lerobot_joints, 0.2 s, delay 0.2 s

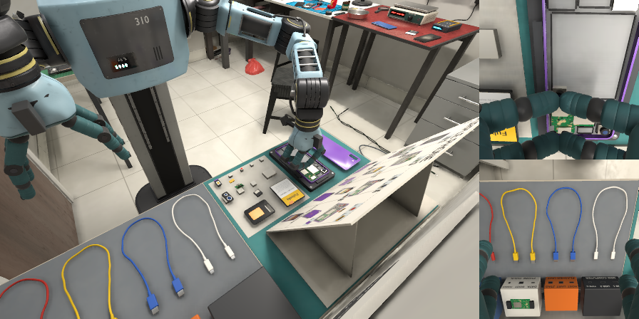R joints 122 46 -102 98 -67 98 141, 463 -198 1046, 0 0 -100, 0 100 0, 112, tips 19 -66 131, 19 66 131, -19 66 131, -19 -66 131. L joints 65 53 -73 94 -108 84 129, 518 269 800, 9 0 -100, 0 100 0, 0, tips 19 7 109, 19 -7 110, -19 -6 108, -19 6 108. Torso joints 623. Base. Camera 809 -123 1297, -59 37 -71, 56 83 -3
{"right_j1.pos": 121.6, "right_j2.pos": 46.3, "right_j3.pos": -102.3, "right_j4.pos": 98.1, "right_j5.pos": -67.2, "right_j6.pos": 97.8, "right_j7.pos": 141.0, "right_grip.pos": 100, "right_thumb_x.pos": 18.6, "right_thumb_y.pos": -65.8, "right_thumb_z.pos": 131.2, "right_index_x.pos": 18.6, "right_index_y.pos": 65.7, "right_index_z.pos": 131.2, "right_middle_x.pos": -18.6, "right_middle_y.pos": 65.7, "right_middle_z.pos": 131.2, "right_ring_x.pos": -18.6, "right_ring_y.pos": -65.7, "right_ring_z.pos": 131.2, "left_j1.pos": 64.9, "left_j2.pos": 53.2, "left_j3.pos": -72.8, "left_j4.pos": 94.2, "left_j5.pos": -108.4, "left_j6.pos": 83.5, "left_j7.pos": 129.2, "left_grip.pos": 0, "left_thumb_x.pos": 18.6, "left_thumb_y.pos": 7.3, "left_thumb_z.pos": 109.1, "left_index_x.pos": 18.6, "left_index_y.pos": -7.3, "left_index_z.pos": 109.7, "left_middle_x.pos": -18.6, "left_middle_y.pos": -5.6, "left_middle_z.pos": 108.3, "left_ring_x.pos": -18.6, "left_ring_y.pos": 5.7, "left_ring_z.pos": 108.3, "t1.pos": 622.8, "forward.pos": 0.0, "left.pos": 0.0, "turn_left.pos": 0.0}

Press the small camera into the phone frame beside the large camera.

{"right_j1.pos": 121.7, "right_j2.pos": 46.3, "right_j3.pos": -102.3, "right_j4.pos": 98.1, "right_j5.pos": -67.1, "right_j6.pos": 97.8, "right_j7.pos": 141.0, "right_grip.pos": 100, "right_thumb_x.pos": 18.6, "right_thumb_y.pos": -65.8, "right_thumb_z.pos": 131.2, "right_index_x.pos": 18.6, "right_index_y.pos": 65.7, "right_index_z.pos": 131.2, "right_middle_x.pos": -18.6, "right_middle_y.pos": 65.7, "right_middle_z.pos": 131.2, "right_ring_x.pos": -18.6, "right_ring_y.pos": -65.7, "right_ring_z.pos": 131.2, "left_j1.pos": 65.9, "left_j2.pos": 50.0, "left_j3.pos": -72.1, "left_j4.pos": 78.5, "left_j5.pos": -107.8, "left_j6.pos": 80.8, "left_j7.pos": 117.0, "left_grip.pos": 0, "left_thumb_x.pos": 18.6, "left_thumb_y.pos": 2.5, "left_thumb_z.pos": 105.5, "left_index_x.pos": 18.6, "left_index_y.pos": 0.8, "left_index_z.pos": 104.0, "left_middle_x.pos": -18.6, "left_middle_y.pos": 0.1, "left_middle_z.pos": 103.9, "left_ring_x.pos": -18.6, "left_ring_y.pos": 0.5, "left_ring_z.pos": 105.1, "t1.pos": 622.8, "forward.pos": 0.0, "left.pos": 0.0, "turn_left.pos": 0.0}
